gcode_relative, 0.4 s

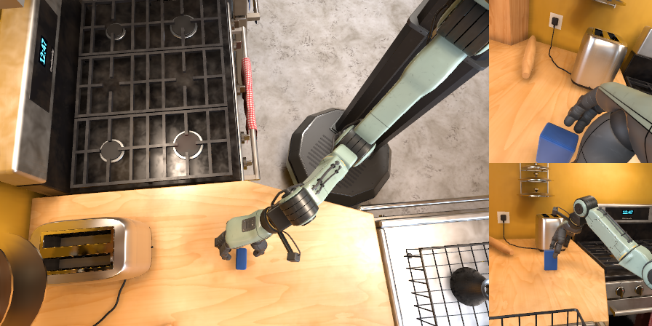R 763 -74 84, 29 21 -93, 64 -77 2, 60, tips 20 16 148, 31 96 150, 8 96 149, -14 49 79. Camera 755 -66 1009, -20 -18 -96, -65 76 0

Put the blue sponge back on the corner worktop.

G91 G1 X-19.2 Y-16.6 Z66.1 A0.4 B0.7 C-0.1 S60.8
